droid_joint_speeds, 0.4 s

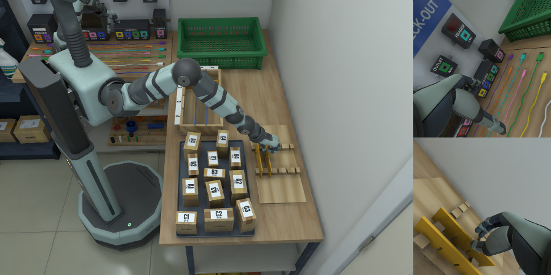R joints 146 38 -43 93 -8 3 -10, 427 -638 84, 6 -5 -100, 73 -67 8, 16, tips 13 25 105, 20 54 106, 5 53 106, -8 34 55. L joints 161 -11 -49 133 -28 -1 1, 399 389 200, 1 0 -100, -88 -47 -1, 81, tips 13 10 103, 18 -89 104, 3 -89 105, -11 -90 102. Torso joints 662. Base. Camera -297 -1030 1098, 45 46 -77, 72 -69 0

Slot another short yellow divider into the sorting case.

[-0.08, 0.05, 0.05, -0.01, 0.00, 0.07, 0.00, 0.80, 0.000, 0.000, 0.000, 0.000, 0.000, 0.000, 0.000, 0.000, 0.000, 0.000, 0.000, 0.000, 0.00, 0.00, 0.00, 0.00, 0.00, 0.00, 0.00, 0.00, 0.000, 0.000, 0.000, 0.000, 0.000, 0.000, 0.000, 0.000, 0.000, 0.000, 0.000, 0.000, 0.000, 0.000, 0.000, 0.000]
